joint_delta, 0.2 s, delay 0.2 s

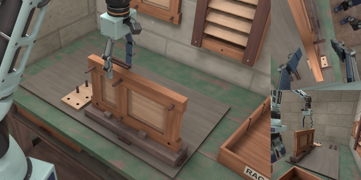R joints 52 24 46 103 -19 61 -71, 476 -126 312, 0 0 -100, -95 32 0, 88. Torso joints 440. Base. Camera -294 -431 878, 74 24 -62, 32 -95 2

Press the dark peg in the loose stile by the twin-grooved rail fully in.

R477533476525472450529488
